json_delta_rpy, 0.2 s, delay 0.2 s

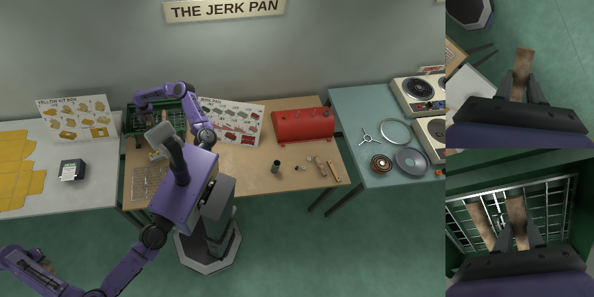R 575 -410 154, -1 0 -100, 86 51 -1, 31. L 456 516 382, 0 0 -100, 31 95 0, 31. Base. Camera -274 331 1591, 19 -44 -88, -92 -40 0

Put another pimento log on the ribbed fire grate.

{"right": {"position": {"x": 0.5, "y": 0.7, "z": -7.7}, "grip": 0.01}, "left": {"grip": 0.22}}
